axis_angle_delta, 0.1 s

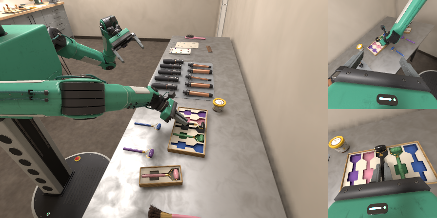R 753 9 55, 79 -12 -60, -15 -99 0, 11. L 488 227 302, 63 -59 -51, -78 -48 -40, 110. Camera 709 -615 630, -7 78 -63, 100 7 -2

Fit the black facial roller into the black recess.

right position: 0.0 0.0 -0.2; rotation: 0.14 -0.88 -0.45 0.2; gripper: 0.0
left position: 0.0 0.0 0.0; rotation: 0.60 -0.80 -0.07 0.1
